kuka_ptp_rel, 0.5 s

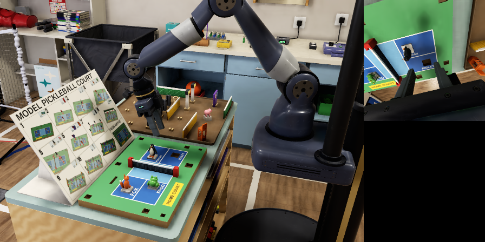R joints -18 49 74 6 75 14, 486 158 117, -32 0 -95, 2 -100 0, 41. Torso joints 441. Base. Camera 120 1118 656, 25 -86 -44, -96 -29 1

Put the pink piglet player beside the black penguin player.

PTP_REL {A1 11.42, A2 -9.71, A3 17.33, A4 -6.66, A5 -13.46, A6 -19.10}
